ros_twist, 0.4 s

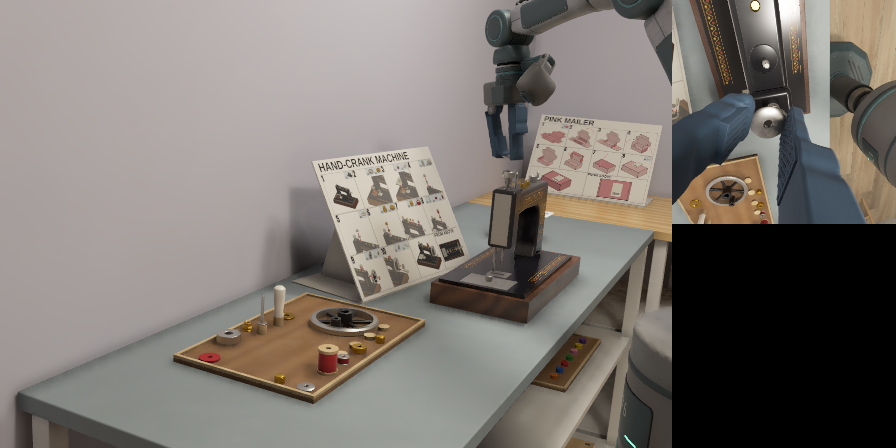R 318 -499 301, -12 14 -98, -67 72 19, 25. Base. Camera 498 1157 521, 10 -97 -23, -99 -11 5

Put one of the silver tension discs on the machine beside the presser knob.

twist: {linear: {x: -0.025, y: -0.042, z: -0.056}, angular: {x: 0.00, y: 0.00, z: 0.00}}
gripper: {position: 0.022}
cmd_vel: {linear: {x: 0.000, y: 0.000}, angular: {z: 0.000}}
